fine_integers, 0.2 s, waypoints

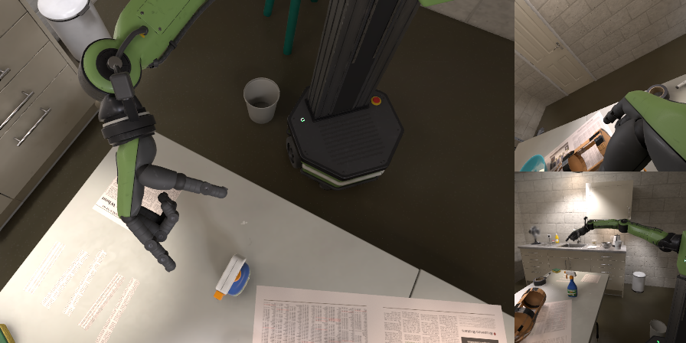R 533 -658 1222, 64 64 -43, 57 -77 -29, 72, tips 15 -12 123, 15 106 124, 6 44 75, -10 40 66. Camera 654 -601 1681, -35 9 -93, 28 96 -1
53301,-65821,122152,-22031,-5150,-12130,7199,1510,-1229,12299,1545,10551,12379,593,4389,7474,-1003,4035,6589

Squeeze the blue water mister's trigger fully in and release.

53211,-65824,120221,-22034,-5148,-12124,7154,1492,-1200,12307,1566,10563,12422,583,4303,7521,-1015,3993,6656
